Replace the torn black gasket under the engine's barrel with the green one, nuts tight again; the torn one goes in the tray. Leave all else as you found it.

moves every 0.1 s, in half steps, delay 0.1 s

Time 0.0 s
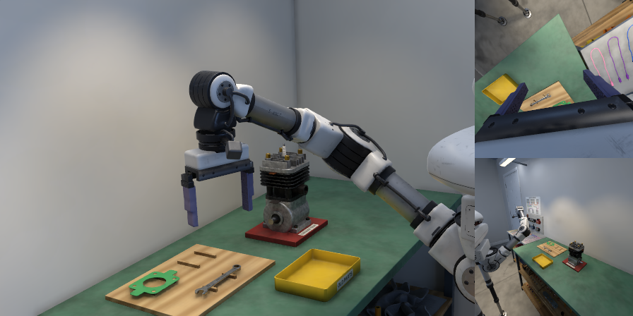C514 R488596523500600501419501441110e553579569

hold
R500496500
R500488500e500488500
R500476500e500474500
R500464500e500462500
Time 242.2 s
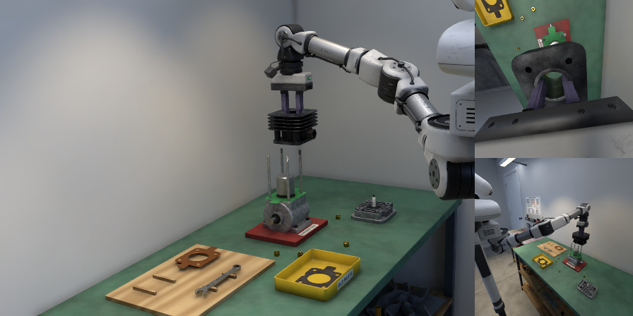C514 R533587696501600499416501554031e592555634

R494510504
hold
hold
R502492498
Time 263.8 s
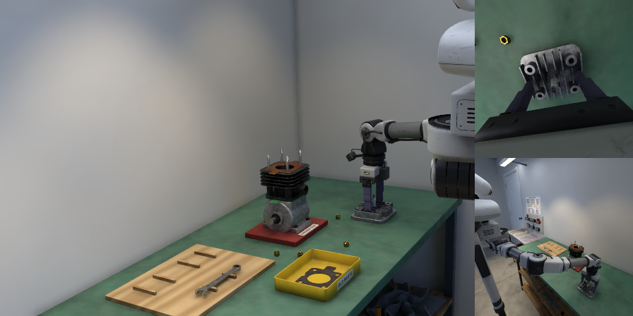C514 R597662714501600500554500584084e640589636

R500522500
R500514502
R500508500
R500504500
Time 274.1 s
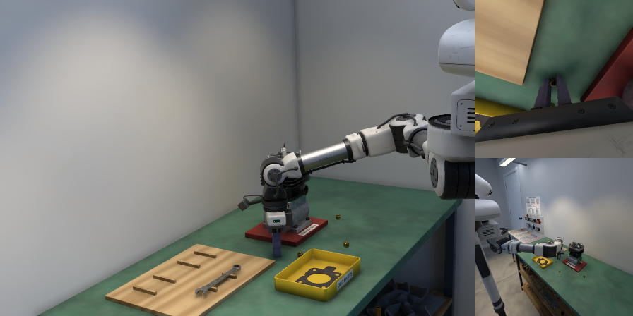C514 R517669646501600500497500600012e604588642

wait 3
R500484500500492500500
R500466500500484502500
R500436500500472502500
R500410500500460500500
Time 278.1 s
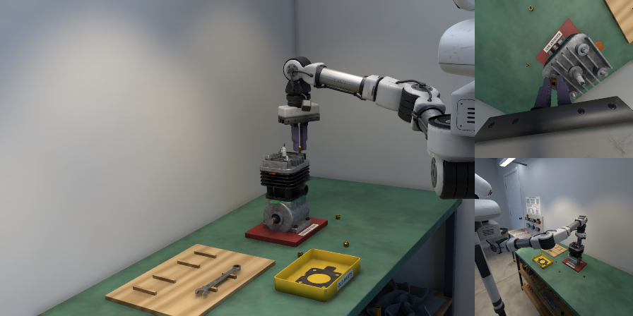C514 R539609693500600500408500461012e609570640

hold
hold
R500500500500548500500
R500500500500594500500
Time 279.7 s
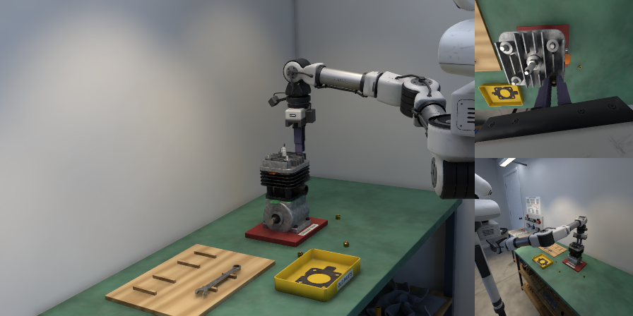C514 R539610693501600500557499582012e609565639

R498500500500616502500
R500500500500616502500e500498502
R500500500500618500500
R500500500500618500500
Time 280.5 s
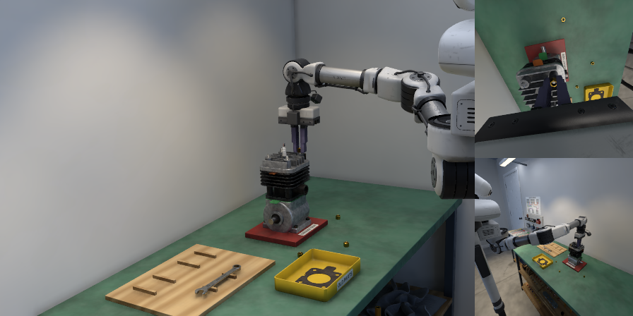C514 R539610693501600500573500432012e609561638

R500500500500616500500
R500500500500610500510
R500500500500572502508
hold
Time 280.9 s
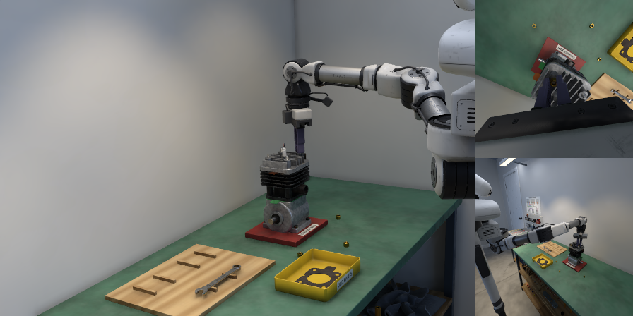C514 R539610693501600500502500400012e609558637

R500500500500504500500
hold
hold
R500500500500492500500
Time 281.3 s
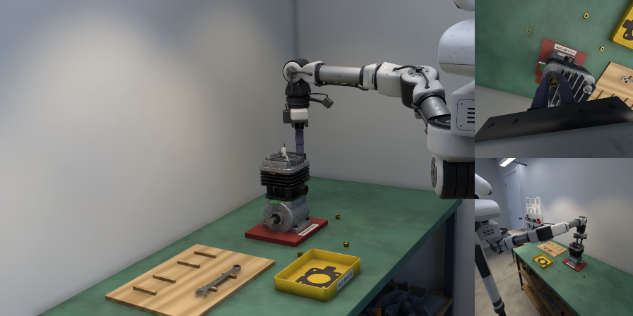C514 R539610693501600500497500400020e609558637

R500500500500452500500
R500500500500408500500
R500500500500384500500
R500500500500380500500
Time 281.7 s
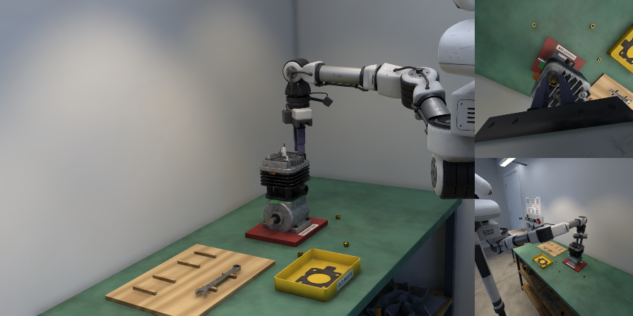C514 R539610693501600500541500409020e609560637

R500500500500380500500
R500500500500382500500
R500500500500380500500
R500500500500380500500
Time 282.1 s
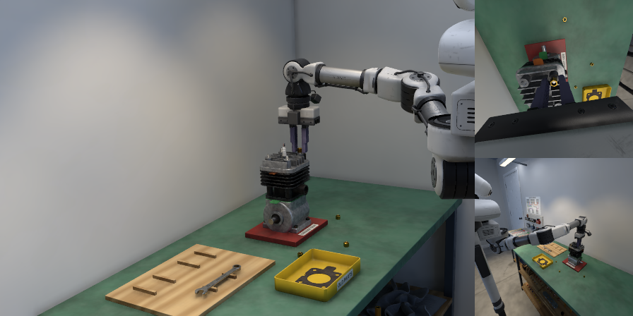C514 R539610693501600500596499472020e609563638

R500500500502380500500
R500500500502380500500
R500500500500380500500
R500500500500382500500
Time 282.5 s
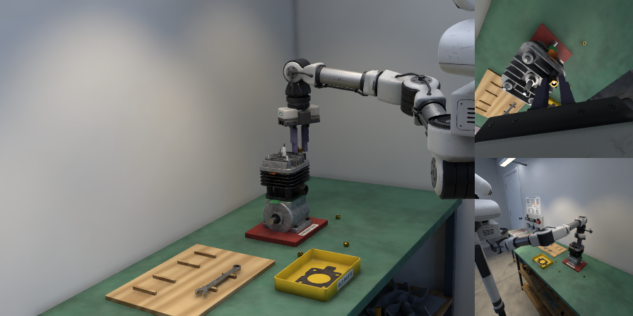C514 R539610693501600500583499556020e609565639

R500500500500382500500
R500498500500380500500
R500500500500380500500
R500500500500380500500
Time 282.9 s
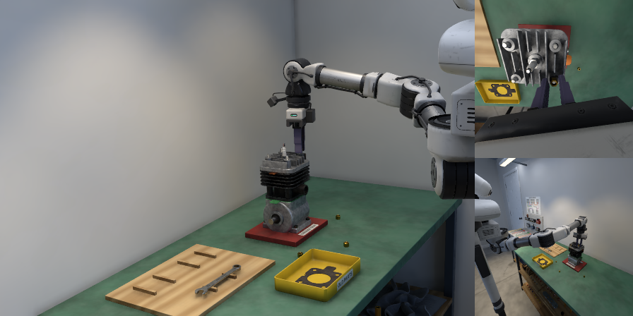C514 R539609693501600500510500599020e609567639

R500500500500380500500
R500500500502380500500
R500500500502382500500
R500500500500382500500
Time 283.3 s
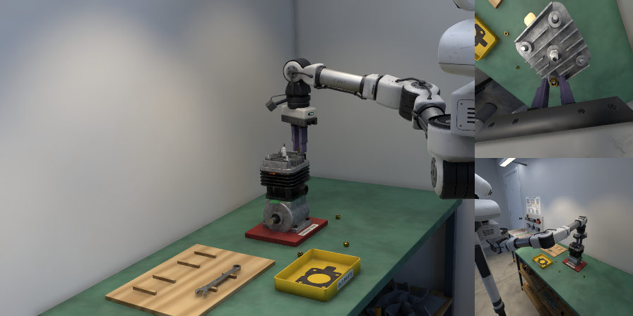C514 R539609693501600501430500572020e609568640

R500500500500380500500
R500500500500380500500
R502500500500380498500
R500500500500388498480
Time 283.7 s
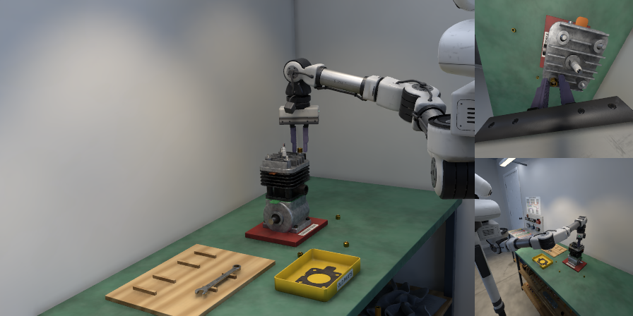C514 R539609693500600500400500493020e609570640

R500500500500430500500
R500500500500474500500
hold
R500500500500500500500
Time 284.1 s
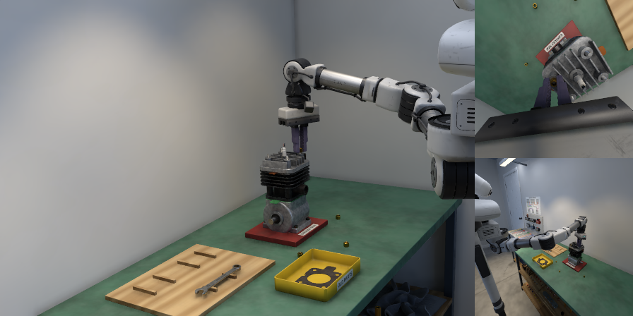C514 R539609693501600500412501452012e609570640

hold
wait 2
R500500500500548500500
R500500500500596500500
R500500500500618500500
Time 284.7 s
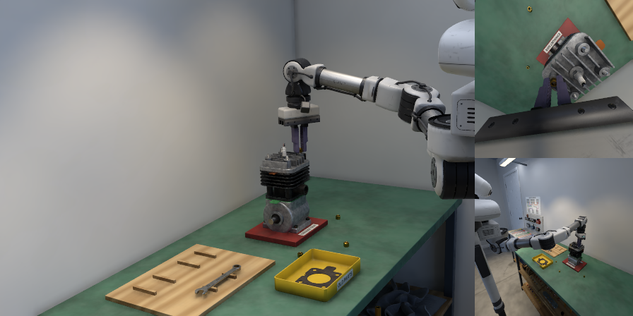C514 R539609693501600500401501484012e609569640

R500500500500620500500
R500500500500620500500
R500500500500620500500
R500500500500620500500
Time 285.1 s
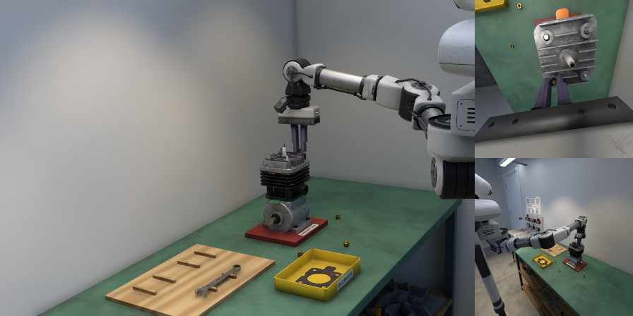C514 R539610693501600500424501565012e609568640

R500500500500618500500
R502500500500618500500
R502500500500620500500
R502500500500620500500
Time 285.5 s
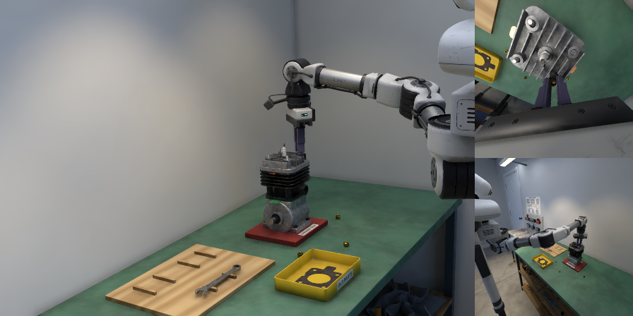C514 R539610693501600500501500600012e609566639

R500500500500620500500
R500500500500620500500
R500500500500620500500e502496498
R502500500500620500500
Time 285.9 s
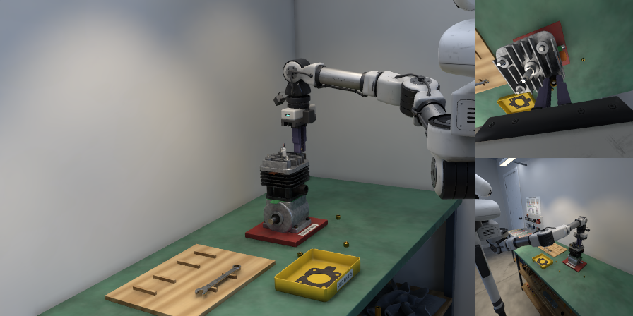C514 R539610694501600500578499563012e609565639

R502500500500620500500
R500500500500618500500
R500500500500618500500
R500500500500620500500
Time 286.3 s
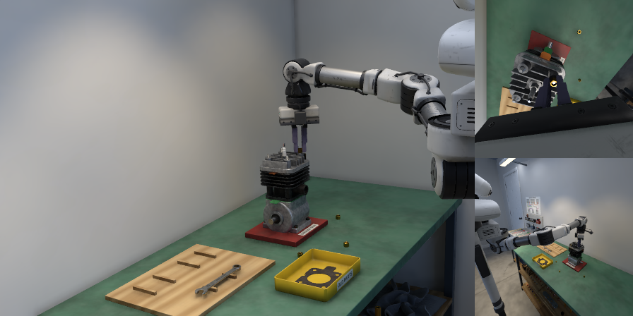C514 R539610694501600500598499482012e609563638

R500500500500620500500
R500500500500620500500
R500500500500620500500
R500500500500620500500
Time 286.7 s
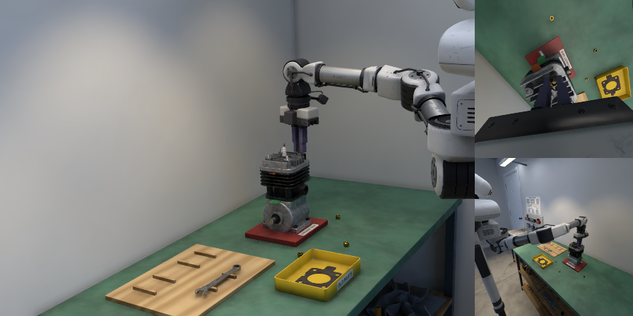C514 R539610694501600500549500413012e609560637

R500500500500612500510
R500500500500570500508
R500500500500526500500
hold
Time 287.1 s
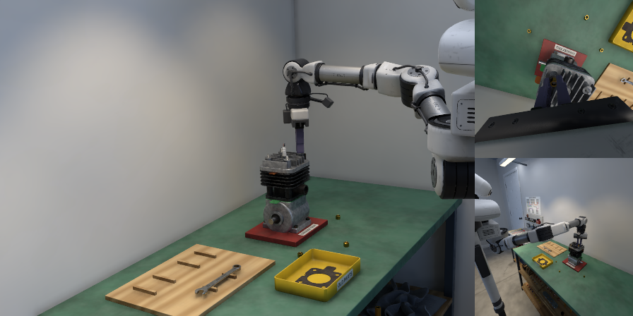C514 R539610693501600500497500400013e608558637

hold
hold
R500500500500492500500
R500500500500452500500
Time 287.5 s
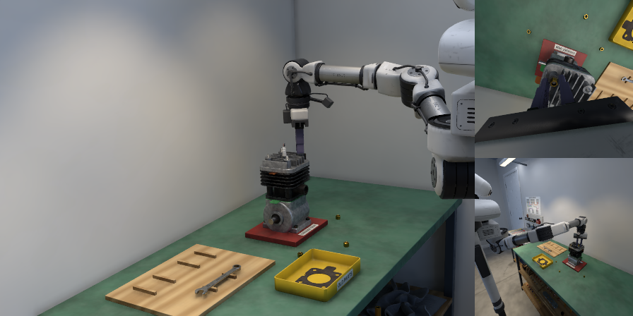C514 R539610693501600500500500400020e608558637

R500500500500408500500
R500500500500386500500
R500500500500380500500
R500500500500380500500
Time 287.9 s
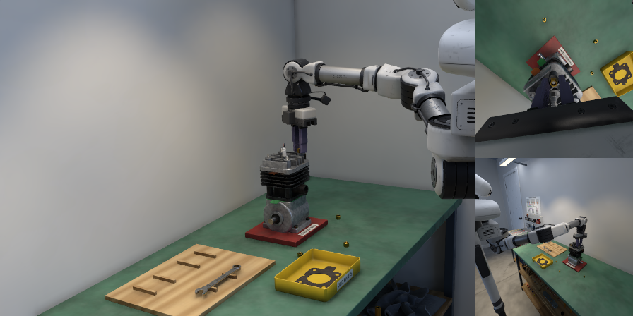C514 R539610693501600500568499427020e609560638

R500500500500380500500
R500500500500380500500
R500500500500380500500
R500500500500382500500
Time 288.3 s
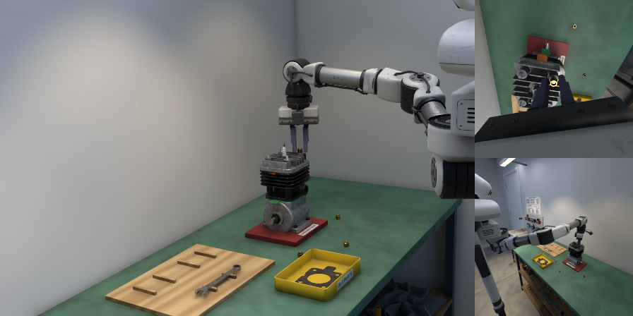C514 R539610693501600500600499505020e609563638

R500500500500382500500
R500500500500380500500
R500500500500380502500
R500500500500380502500
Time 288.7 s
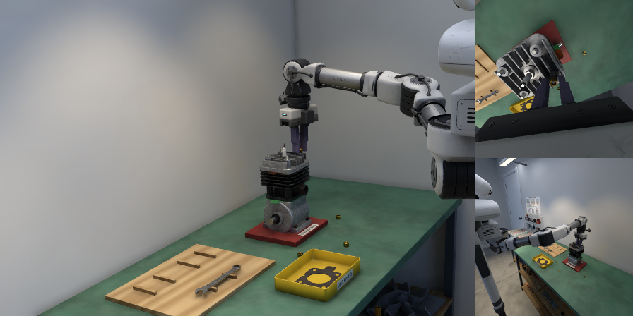C514 R539610693501600500560500580020e609565639

R500500500500380500500
R500500500502380500500
R500502500502382500500
R500500500500382500500
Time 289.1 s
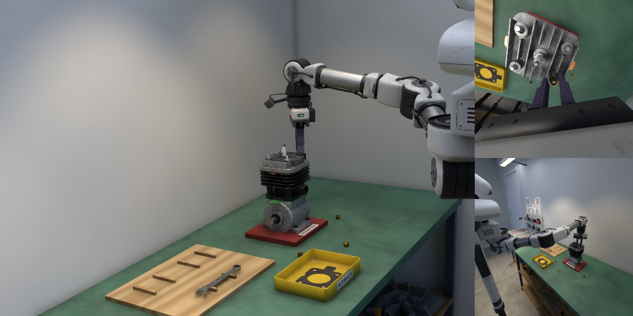C514 R539610694500600500478500598020e610567639

R498500500500380500500
R500500500500380500500
R500500500500380500500
R500500500500380500500
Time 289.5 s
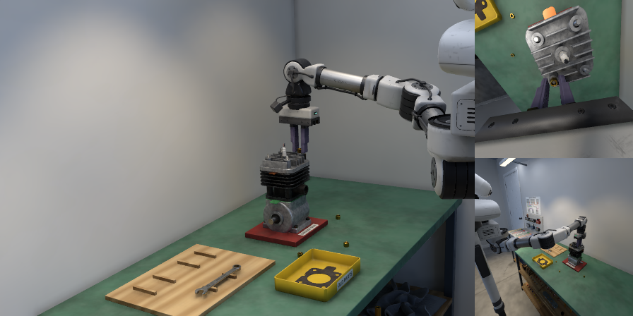C514 R539610694500600500411500546020e609569640

R500500500502380500500
R500500500502380500500
R500500500500388498480
R500500500500430498500
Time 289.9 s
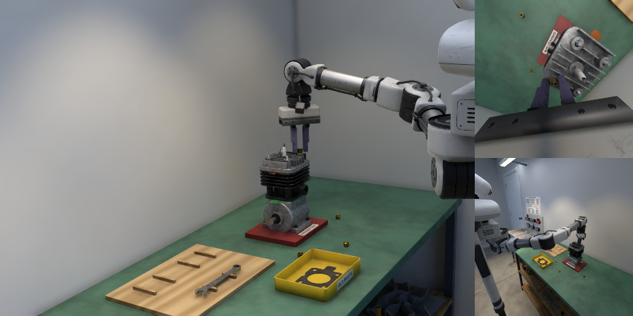C514 R539610693501600500407501463020e609570640

R500500500500474500500
hold
hold
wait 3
R500500500500548500500
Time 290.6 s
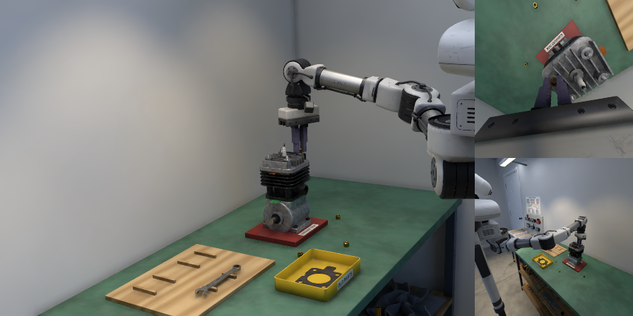C514 R539610693501600500412501452012e609570640

R500500500500596500500
R500500500500618500500
R500500500500620500500
R500500500500620500500
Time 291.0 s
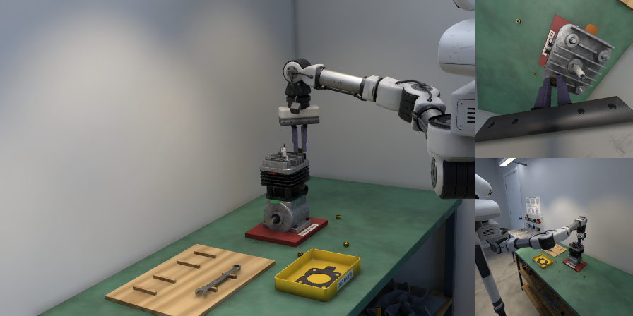C514 R539610693501600500401501517012e609569640

R500500500500618500500
R500500500500618500500
R500500500500620502500
R500500500500620502500
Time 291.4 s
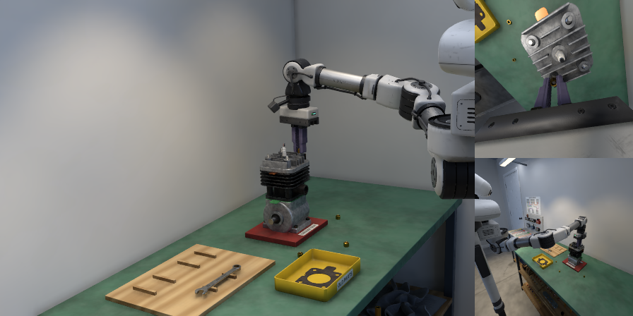C514 R539610693501600500449500586012e609567639

R500500500500620500500e500500500
R500500500500620500500
R500500500500620500500
R500500500500620500500
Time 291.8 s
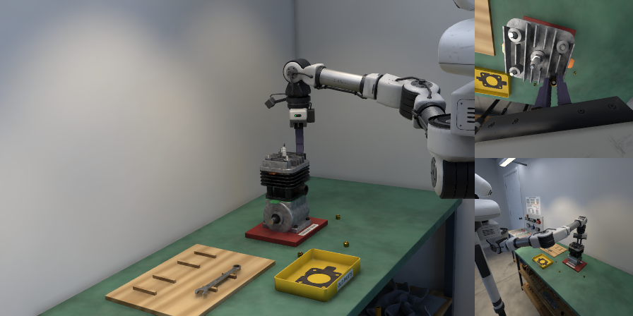C514 R539610693501600500534499594012e609566639

R500500500500620500500
R500500500500618500500
R500500500500618502500
R500500500500620502500
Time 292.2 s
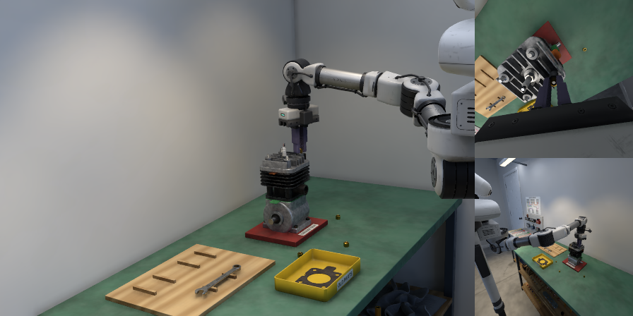C514 R539610693501600500594499535012e609564639

R500500500500620500500
R500500500498620500500
R500500500498620500500
R500500500500620500500
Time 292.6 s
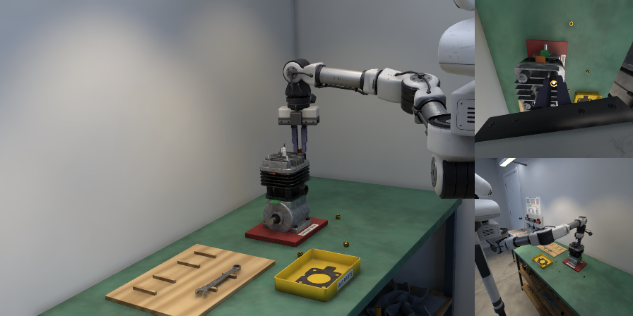C514 R539610693501600500587500451012e609562638

R500500500500620500500
R500500500500620500500
R500500500500610500510
R500500500500570500508
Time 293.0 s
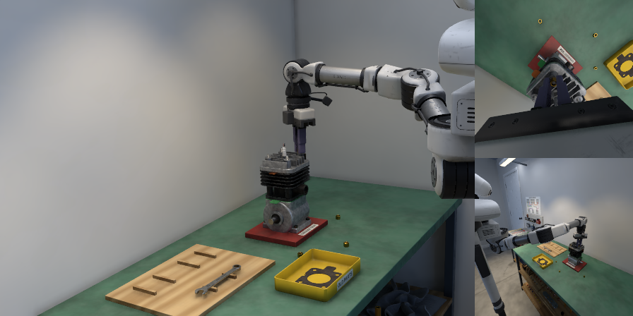C514 R539610693501600500518500402012e609559637

R500500500500528500500
hold
hold
hold
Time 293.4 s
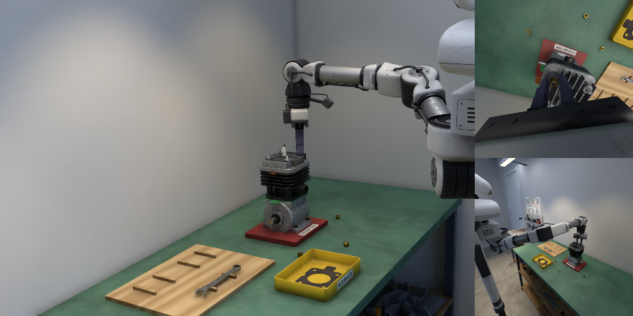C514 R539610693501600500497500400020e609558637

R500500500500490500500
R500500500500450500500
R500500500500408500500
R502500500500386500500
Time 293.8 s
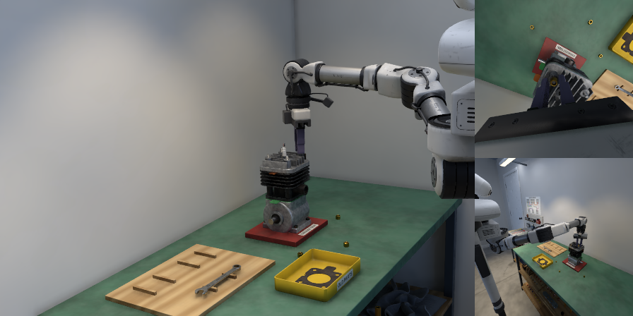C514 R539610693501600500531500405020e609560637

R500500500500382500500
R500500500500380500500
R500500500500380500500
R500500500502380500500
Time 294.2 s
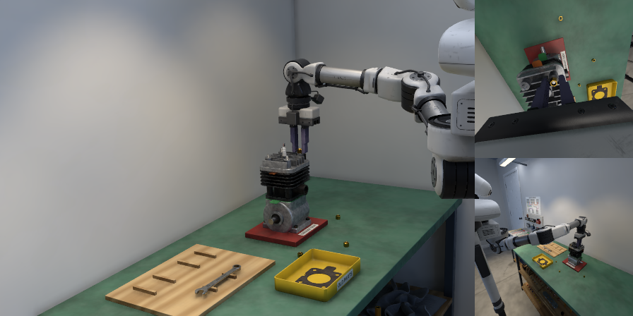C514 R539610693501600500593499462020e609562638

R500500500502380500500
R500500500500380500500
R500500500500382500500
R498500500500382500500
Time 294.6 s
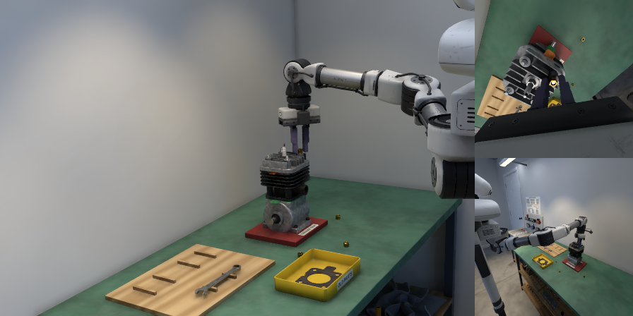C514 R539610693500600500588500547020e610565639

R500500500500380500500
R500500500500380500500
R500500500502380500500
R500500500502380500500
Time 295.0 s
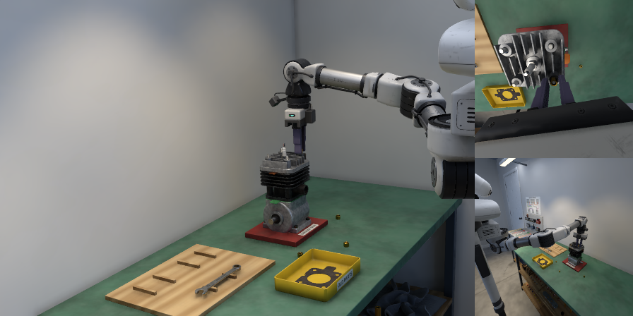C514 R539610694500600500521500598020e609566639

R500500500500380500500
R500500500500380500500
R500500500500380500500
R500500500500382500500
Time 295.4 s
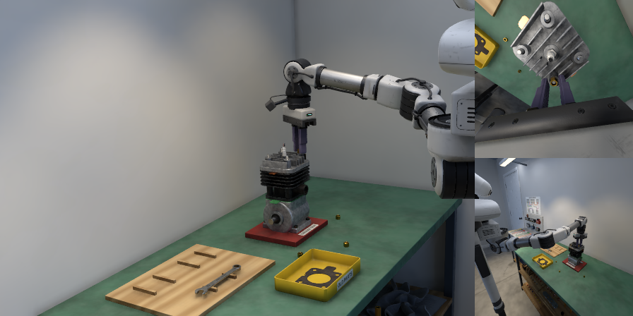C514 R539610693500600500438500579020e610568640

R500500500500382500500
R500500500502380500500
R500500500502380500500
R500500500500380498500
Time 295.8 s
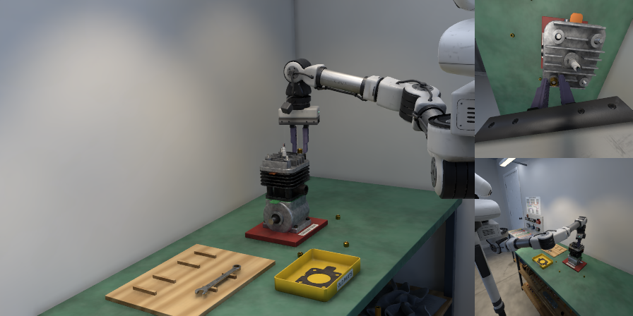C514 R539610693500600500400500504020e610569640

R500500500500388498480
R500500500500430500500
R500500500500474500500
hold
